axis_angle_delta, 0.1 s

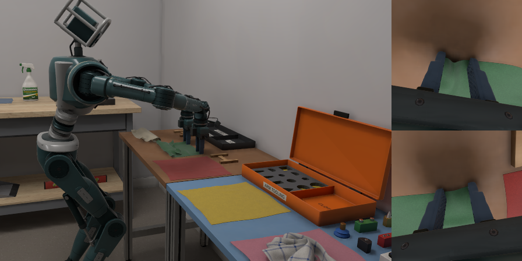R 547 -227 13, 1 0 -100, -1 -100 0, 33. L 550 -49 13, 1 0 -100, -2 -100 0, 33. Base. Camera -181 -1872 526, 38 90 -23, 92 -39 3

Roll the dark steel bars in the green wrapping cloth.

right position: 0.0 0.2 -0.6; rotation: 0.61 0.75 -0.25 0.4; gripper: 3.1
left position: 0.0 -0.1 -0.5; rotation: 0.29 0.92 0.28 0.2; gripper: 3.1
base: 0.0 0.0 0.0
